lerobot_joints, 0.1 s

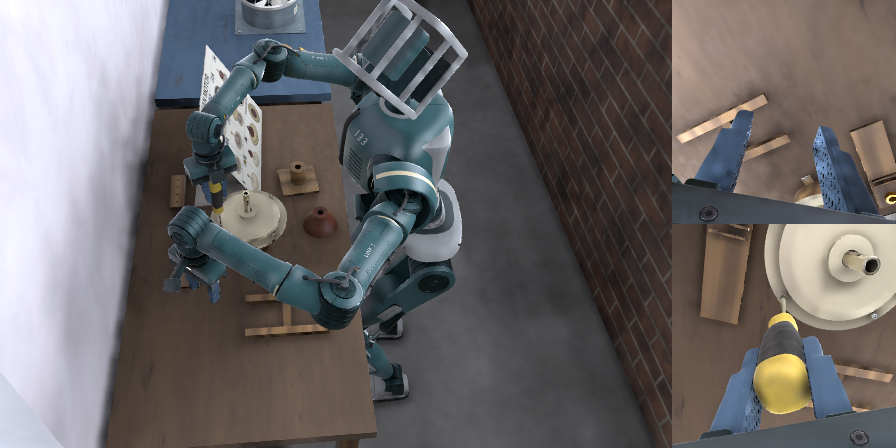R joints 106 -6 -93 64 -73 92 -50, 465 100 262, 0 1 -100, -87 -49 0, 29. L joints 111 66 -96 92 -80 103 81, 455 391 281, 0 -1 -100, 81 -58 1, 46. Torso joints 350. Base. Camera 221 1126 1371, -3 -64 -76, -100 1 3
{"right_j1.pos": 106.1, "right_j2.pos": -6.1, "right_j3.pos": -93.1, "right_j4.pos": 63.6, "right_j5.pos": -73.0, "right_j6.pos": 92.4, "right_j7.pos": -49.7, "right_grip.pos": 26, "left_j1.pos": 111.3, "left_j2.pos": 65.9, "left_j3.pos": -95.8, "left_j4.pos": 91.6, "left_j5.pos": -80.5, "left_j6.pos": 103.2, "left_j7.pos": 81.0, "left_grip.pos": 42, "t1.pos": 350.4, "forward.pos": 0.0, "left.pos": 0.0, "turn_left.pos": 0.0}

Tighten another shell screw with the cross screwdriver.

{"right_j1.pos": 107.1, "right_j2.pos": -6.3, "right_j3.pos": -95.1, "right_j4.pos": 63.5, "right_j5.pos": -71.5, "right_j6.pos": 90.9, "right_j7.pos": -21.3, "right_grip.pos": 0, "left_j1.pos": 111.3, "left_j2.pos": 65.9, "left_j3.pos": -95.8, "left_j4.pos": 91.5, "left_j5.pos": -80.5, "left_j6.pos": 103.2, "left_j7.pos": 80.9, "left_grip.pos": 42, "t1.pos": 350.3, "forward.pos": -0.1, "left.pos": 0.0, "turn_left.pos": 0.0}
